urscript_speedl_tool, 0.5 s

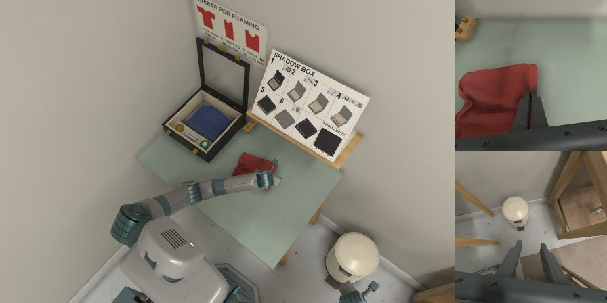R 371 1405 132, 30 94 16, 46 0 -89, 42. L 78 1542 723, 12 87 47, 92 8 -37, 4. Base. Camera 1565, -8 87 49, 100 9 0

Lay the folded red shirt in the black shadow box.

speedl(in_tool([0.000, 0.000, 0.000, 0.00, 0.00, 0.00]), a=5) # right
rq_move(171) # right
speedl(in_tool([0.021, -0.012, -0.043, 0.01, 0.00, -0.01]), a=5) # left
rq_move(255) # left
set_base([0.000, 0.000, 0.000])
